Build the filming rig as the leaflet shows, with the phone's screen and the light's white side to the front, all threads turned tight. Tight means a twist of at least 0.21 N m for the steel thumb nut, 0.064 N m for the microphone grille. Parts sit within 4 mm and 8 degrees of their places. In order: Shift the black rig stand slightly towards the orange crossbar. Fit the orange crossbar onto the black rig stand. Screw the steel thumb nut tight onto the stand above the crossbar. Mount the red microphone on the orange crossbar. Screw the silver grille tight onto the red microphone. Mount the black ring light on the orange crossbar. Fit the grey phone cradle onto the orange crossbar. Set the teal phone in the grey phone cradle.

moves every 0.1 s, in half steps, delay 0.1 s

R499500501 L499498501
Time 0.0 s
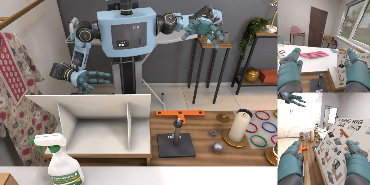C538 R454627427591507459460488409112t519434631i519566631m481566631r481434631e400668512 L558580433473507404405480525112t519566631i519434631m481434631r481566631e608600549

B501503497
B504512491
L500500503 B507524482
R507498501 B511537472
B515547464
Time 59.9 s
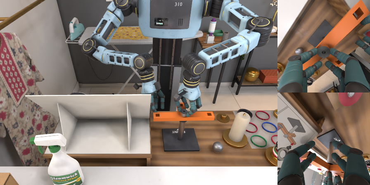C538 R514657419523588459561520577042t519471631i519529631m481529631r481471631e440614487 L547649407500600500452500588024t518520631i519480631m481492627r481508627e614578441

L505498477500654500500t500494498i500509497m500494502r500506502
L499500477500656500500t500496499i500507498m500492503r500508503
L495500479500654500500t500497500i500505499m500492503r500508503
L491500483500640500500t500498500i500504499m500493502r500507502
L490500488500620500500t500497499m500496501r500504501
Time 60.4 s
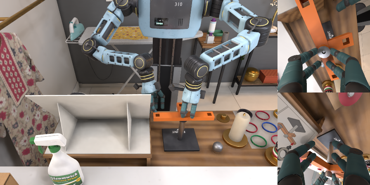C538 R514657419523588459561520577042t519471631i519529631m481529631r481471631e440614487 L547649402500600500554500584026t519521631i519479631m481484630r481516630e611578441

L491500492500582500500
Lt500496499i500506499m500501500r500499500
Lt500493498i500510497m500505498r500495498
Lt500491497i500514495m500509497r500491497
Lm500507497r500493497
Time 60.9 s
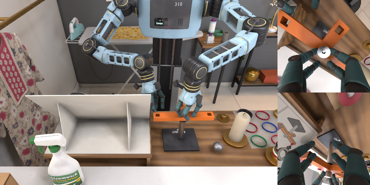C538 R514657419523588459561520577042t519471631i519529631m481529631r481471631e440614487 L546649401500600500580500560025t519521631i519480631m481486628r481514629e610578440

Lt500491498i500513496m500505499r500495499
L501498501t500495499i500507498m500500501r500500501
L501498501499502499500t500501500i500499500m500497501r500503501
L501498501499498499500t500502500i500498500m500494501r500506501
L503498503500490500500t500504500i500496500m500493501r500507501e500494500
L505498507500460500500t500506500i500494500m500490501r500510501e504496501
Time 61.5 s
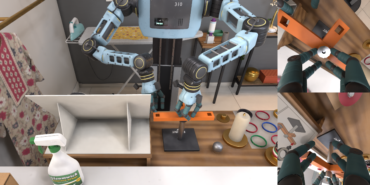C538 R514657419523588459561520577042t519471631i519529631m481529631r481471631e440614487 L546649401500600500580500561030t519523631i519477631m481485629r481515629e610578440

L509498514500420500500i500496500m500490502r500510502e511492502
L512498519500384500500t500502500m500491502r500509502
L511498524499362501500i500499500
L507498525499354501500m500496501r500504501
L503500524500352500500
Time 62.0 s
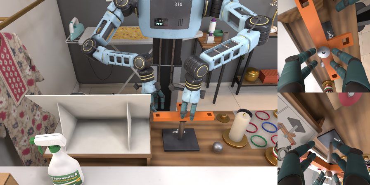C538 R514657419523588459561520577042t519471631i519529631m481529631r481471631e440615487 L548649404500600499506501600038t519527631i519473631m481474631r481526631e613577441

L497500524500352500500
L493500523500352500500
L488498522500352500500
L485498519500352500500
L482500516499352501500
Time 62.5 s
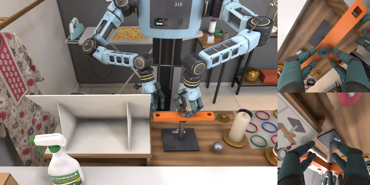C538 R514657419523588459561520577042t519471631i519529631m481529631r481471631e440615487 L546649408500600500423500564038t519527631i519473631m481473631r481527631e613578441

L478500512499352501500
L478500507499352501500
L476498503500352500500
L479498497500352500500e474504496
L478498494500354500500e470502494
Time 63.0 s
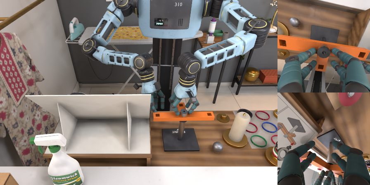C538 R514657419523588459561520577042t519471631i519529631m481529631r481471631e440615487 L541649409500600500406500465038t519527631i519473631m481473631r481527631e610580441

L484498488500354500500
L487500485500352500500
L489500482497352500500
L493498480497352500500
L499498480497352500500
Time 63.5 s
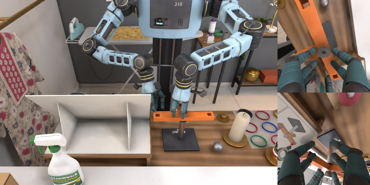C538 R514657419523588459561520577042t519471631i519529631m481529631r481471631e440614487 L538649405500600500493500400038t519527631i519473631m481473631r481527631e606581440

L505498480500352500500
L509500481500360500500t500488500i500512500m500512500r500488500
L509500484500374500500
L509500490499402501500t500494500i500506500m500505500r500495500
L507498495499440501500t500496498i500509497m500507497r500493497
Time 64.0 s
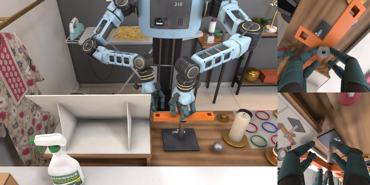C538 R514657419523588459561520577042t519471631i519529631m481529631r481471631e440614487 L540649401501600500569500428026t519521632i519479632m481483631r481517631e605582440

Lt500487494i500521491m500517492r500483492
Lt500480490i500531484m500527485r500473485
L499498504500514500500m500521488r500479488
L496498507500546500500t500478491i500532484m500516491r500484491
L494498513500582500500
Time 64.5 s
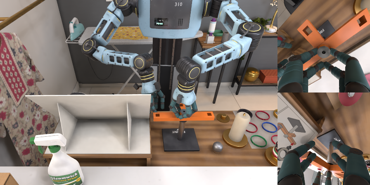C538 R514657419523588459561520577042t519471631i519529631m481529631r481471631e440614487 L540649401500600500568500427023t519519630i519480631m481495625r481505626e605582440

L491498519499616499500
L493498523499638499500
L496498526500650500500
L501498528501654499500
L508498527501656499500
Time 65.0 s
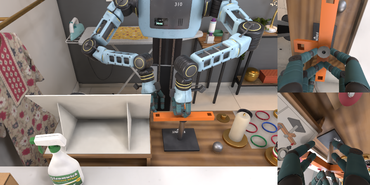C538 R514657419523588459561520577042t519471631i519529631m481529631r481471631e440614487 L538649405500600500488500401023t519520630i519480631m481495626r481505626e606581440

L512498525500656500500
L517498520500656500500
L521498519500656500500e518486501
L523498513500656500500
L526498507500656500500
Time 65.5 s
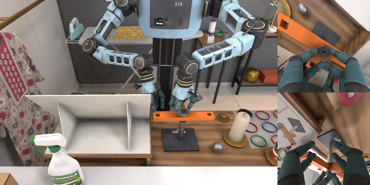C538 R514657419523588459561520577042t519471631i519529631m481529631r481471631e440614487 L541649409500600500406500466023t519519630i519480631m481495626r481505626e610579441

L526498502500656500500
L524498497500648500500
L521496495500634500500
L517496494500612500500
L512498492500590500500
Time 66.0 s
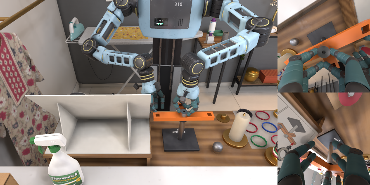C538 R514657419523588459561520577042t519471631i519529631m481529631r481471631e440614487 L546649408500600500420500560023t519520630i519480631m481495626r481505626e613578441

L508498494499574499500
L508498494499564499500
L504498496500552500500
L503498497
L503498500500516500500
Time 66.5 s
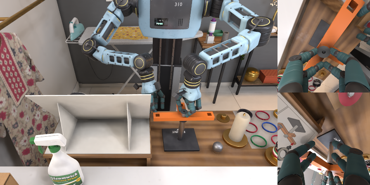C538 R514657419523588459561520577042t519471631i519529631m481529631r481471631e440614487 L547649407500600500452500588023t520520630i519480631m481495626r481505626e614578441

L501498501
hold
Li501533483
L501498501500504500500
L501496499500518500500
L503496497501532501500
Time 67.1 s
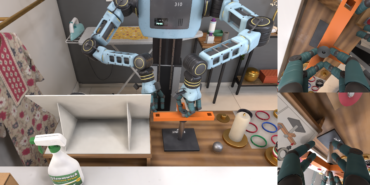C538 R514657419523588459561520577042t519471631i519529631m481529631r481471631e440614487 L547649407501600500455500589023t520520630i519480631m481495626r481505626e614578441

L503496494501546501500
L503496494499550501500
L501496496499540501500
L501496499i501533483
Li501533483
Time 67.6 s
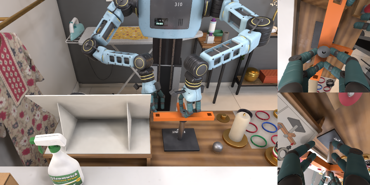C538 R514657419523588459561520577042t519471631i519529631m481529631r481472631e440614487 L548649405500600500480500598023t520520630i519480631m481495626r481505626e614578441

Rr500499500 Li502533483
Li502533483
Li502533483
R498488509500498503500r500498500 Lt499489496i501518493m500508496r500492496
R491468519499492507500 Lt500499500i500499500m500499500r500499500
R486460539498474523500r500499500 Lt500502500i500498500m500498500r500502500
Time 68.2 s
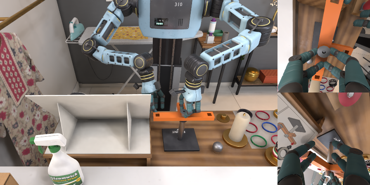C538 R514656420523589459560521578042t519471631i519529631m481529631r481471631e439614487 L548649405500600500482500598025t520521631i519480631m481494626r481506626e614578441

R486470563498446547500 Lt500504500i500496500m500496500r500504500
R487488577499422567500 Lt499509500i500492500m500487502r500514502
R490502583504406576500 Lt499509500i500492500m500484504r500517504
R490508580509400579500 L501498501t499504500i500495500m500485504r500516504
R491508578518398578500 Lm500489503r500511503
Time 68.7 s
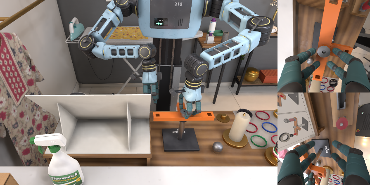C538 R511653434504594465503535594042t519471631i519529631m481529631r481471631e438608482 L548649405500600500483500599043t520530631i519471631m481479630r481522630e614578441

R490508580523398575500e533460440 L501484501t499497500i500501500m500495501r500505501
R490508583529400572500e535440429 L500460503500498500500m500497501
R486518569527416560500e531436436 L509450481500476500500r500501500
R484532542522442541500e522456458 L527462444500440500500i500501500
R484534518514468523500 L546486414500408500500
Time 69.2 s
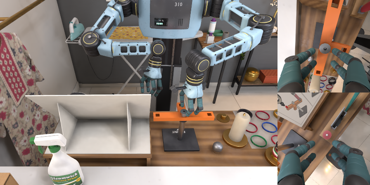C538 R508656449478594474436506577042t519471631i519529631m481529631r481471631e444599470 L549642402500600500472500596040t519528631i519472631m481473631r481527631e614575441

R489526503 L559510408500386500500
R494512500504496504500 L570526420500378500500
L578536438499374499500
L583546456499374499500
R502498504 L582554475499374499500
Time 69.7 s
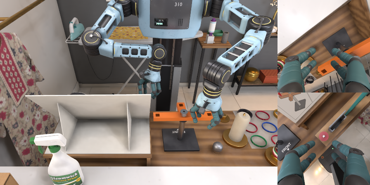C538 R506659449475594477432500573042t519471631i519529631m481529631r481470631e445598469 L563647386500600501410500543039t519528631i519472631m481473631r481527631e615578442

L579564491499376499500e530522511
L574576505499376499500e533524514
L567588515499376499500
L561600523499380499500
L548600525500400500500
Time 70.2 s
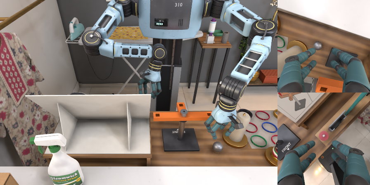C538 R506659449475594477432500573042t519471631i519529631m481529631r481470631e445598469 L579666387500600500413500451039t519528631i519472631m481473631r481527631e621584445

L529586518500430500500
L515562513500460500500
L505534507499482499500
hold
hold
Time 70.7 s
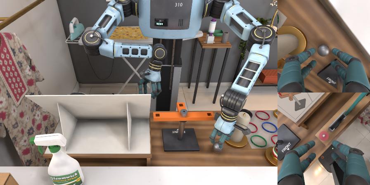C538 R506659449475594477432500573042t519471631i519529631m481529631r481470631e445598469 L582676388500600500428500431039t519528631i519472631m481473631r481527631e622589446

hold
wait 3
L499496501
hold
hold
hold
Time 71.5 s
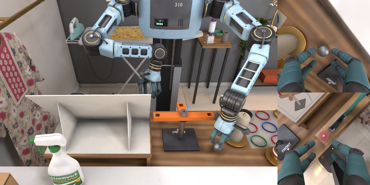C538 R506659449475594477432500573042t519471631i519529631m481529631r481470631e445598469 L582676388500600500428500431039t519528631i519472631m481473631r481527631e622589446

R494516497
R487536494
R481556488
R480564487
R482560487
R485550489
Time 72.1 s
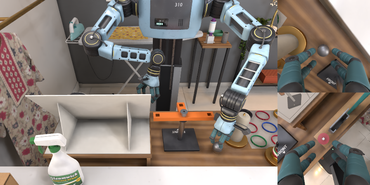C538 R503669446475594477432500573042t519471631i519529631m481529631r481470631e444601471 L582676388500600500427500431039t519528631i519472631m481473631r481527631e622589446

R491532495
hold
hold
R499500501t500506500i500494500m500494500r500506500
Rt500503499i500496499m500496499r500504499
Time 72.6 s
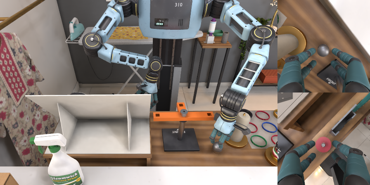C538 R502673445475594477432500573041t519471631i519529631m481529631r481471631e444602472 L582676388500600500428500431039t519528631i519472631m481473631r481527631e622589446

Rt500511497i500483495m500483495r500517496
Rt500505500i500495500m500495500r500505500
Rt500498501i500500501m500497501r500503501
Rt500499501r500499502
Rt500510497i500484494m500486495r500514495
